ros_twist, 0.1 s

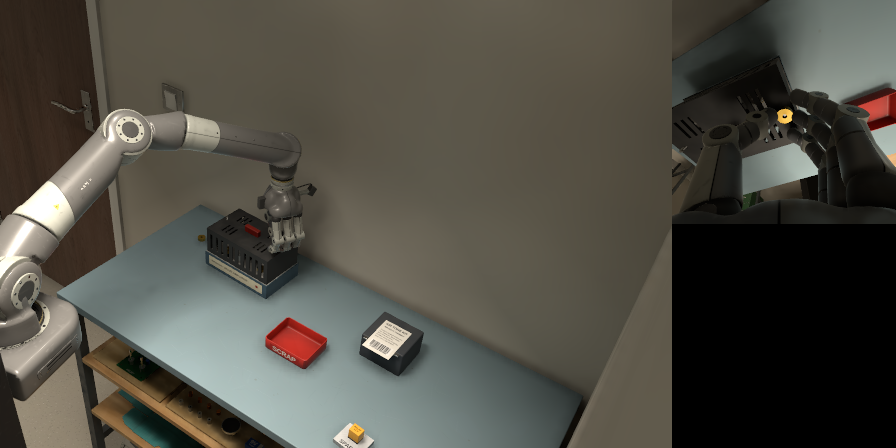R 710 -276 159, -1 -1 -100, -63 -77 2, 18, tips 0 -21 176, 30 16 176, 0 21 178, -30 16 176. Base. Camera -629 -861 1272, 78 25 -58, 37 -93 9

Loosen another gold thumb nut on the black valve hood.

twist: {linear: {x: -0.004, y: 0.002, z: -0.001}, angular: {x: 0.01, y: 0.00, z: 2.15}}
gripper: {position: 0.003}
thumb: {thumb_x: 0.000, thumb_y: 0.000, thumb_z: 0.000}
index: {index_x: 0.000, index_y: 0.007, index_z: 0.010}
middle: {middle_x: 0.000, middle_y: 0.017, middle_z: 0.003}
ring: {ring_x: 0.000, ring_y: 0.000, ring_z: 0.000}
cmd_vel: {linear: {x: 0.000, y: 0.000}, angular: {z: 0.00}}
